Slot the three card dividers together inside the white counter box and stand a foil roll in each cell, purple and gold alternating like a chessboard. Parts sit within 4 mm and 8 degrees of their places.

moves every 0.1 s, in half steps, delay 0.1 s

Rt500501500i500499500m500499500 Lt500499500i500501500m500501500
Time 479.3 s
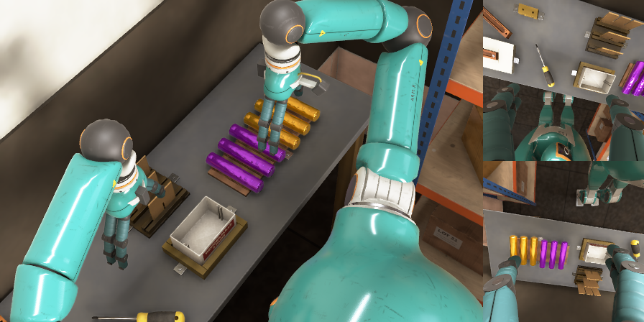C554 R506724431500600500456500410126t500425646i512574647m488574647e564703462 L440732381501600500543499590126t500575645i512426647m488426647e425686308

R489510495498496504500t500509500i500491500m500491500 L500498500t500491500i500509500m500509500
R471524487496488509500t500512500i500488500m500488500 L500496500t500488500i500512500m500512500
R454536480492480514500t500511500i500489500m500489500 L500496500t500489500i500511500m500511500
R445542476490476517500t500508499i500490499m500490499 Lt500492500i500511500m500511500
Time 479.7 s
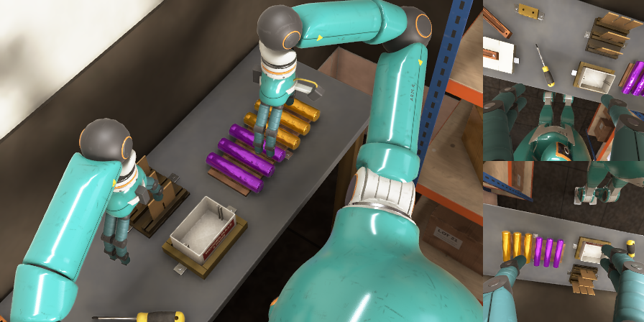C554 R502728429495600498462496408111t500435646i512563647m488563647e564703462 L440731381501600500543499590112t500565646i512436647m488436647e425686308

R439546470488472521500t500506500i500489500m500489500 Lt500493500i500511500m500511500
R435548464488470523500t500506500i500489500m500489500 Lt500494500i500511500m500511500
R435550460488468523500t500506500i500488500m500488500 Lt500494500i500511500m500511500
R434548457487468525500t500507500i500489500m500489500 Lt500494500i500511500m500511500
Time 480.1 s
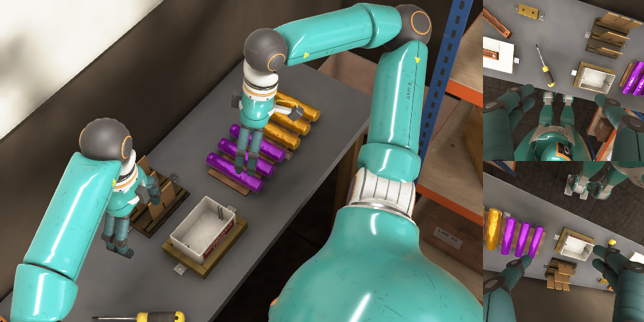C554 R488738422483598487484484403090t500443646i512551647m488551647e563701461 L440731381501600500543499590090t500557646i512449647m488449647e425685308

R436546456486468527500t500508500i500489500m500489500 Lt500493500i500511500m500511500
R442542454487468525500t500509500i500488500m500488500 Lt500492500i500511500m500511500
R447538457488470523500t500509500i500488500m500488500 Lt500491500i500512500m500512500
R454534460488472523500t500509500i500488500m500488500 Lt500491500i500512500m500512500
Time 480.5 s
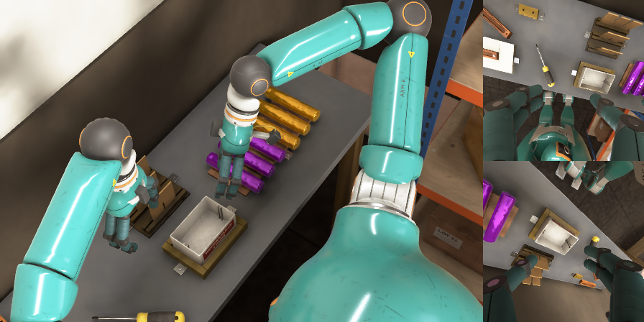C554 R474748412471592472511474404067t500453646i512537647m488537647e561692457 L440731381501600500543499590069t500548646i512462647m488462647e425685308

R462530463488476521500t500508500i500495500m500495500 Lt500491500i500512500m500512500
R468524468490480517500t500511500i500495500m500495500 Lt500490500i500513500m500513500
R479514479493486510500t500512500 Lt500489500i500513500m500513500
Rt500503499i500495499m500495499 Lt500488500i500508500m500508500
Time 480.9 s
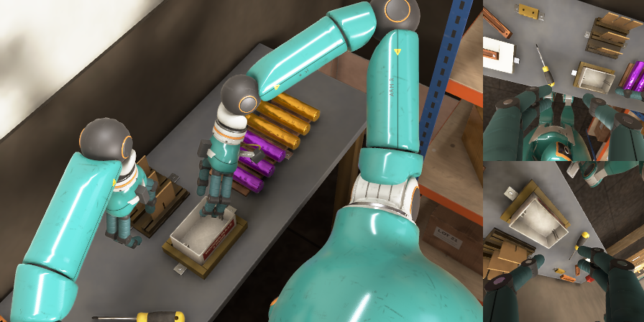C554 R466754404465585460531470410047t500464646i512529647m488529647e555687455 L440731381501600500543499590043t500537646i512477647m488477647e426685308

R498500499t500513497i500488497m500488497 Lt500487499i500506499m500506499
R500500500499500502500t500505499i500497499m500497499 Lt500487499i500504499m500504499
Rt500513497i500493498m500493498 Lt500495499i500502499m500502499
Rt500498501i500506501m500506501 Lt500492497i500509498m500509498
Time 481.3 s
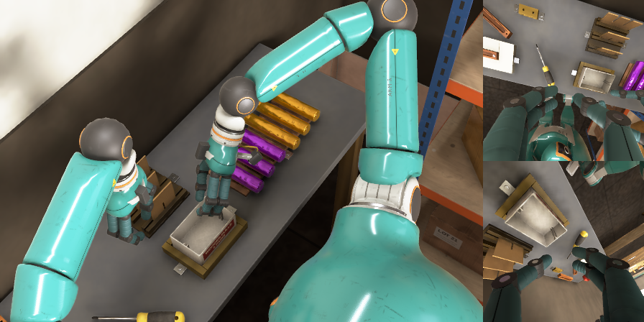C554 R465754403465584459533470411029t500474644i512521645m488521645e554687455 L440731381501600500543499590020t500522645i512484646m488484646e425685308

Lt500496500i500501500m500501500
hold
Ri500503501m500503501 Lt500498501
Lt500496498i500504499m500504499 B500499495
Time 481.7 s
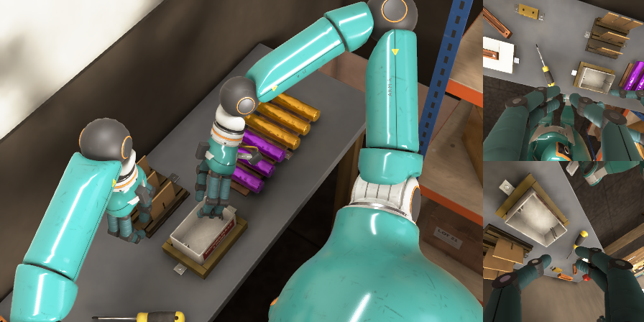C554 R465754403465584459533470411036t500473645i512526646m488526646e554687455 L440731381501600500543499590014t500517645i512487646m488487646e425685308

Lt500486494i500512496m500512496 B499498487
R502500501 Lt500498500i500501500m500501500 B498496476
L502498501t500503503i500495502m500495502 B497495466
B496493456
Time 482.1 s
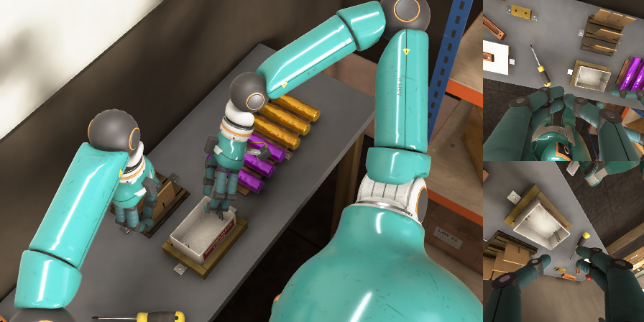C554 R471754408463584460528470409037t500472645i512527647m488527647e559687455 L444731386501600500547499588001t500510643i512492645m488492645e426685313

B496492448
B495491440
Lt500501500 B495490434
B494489428
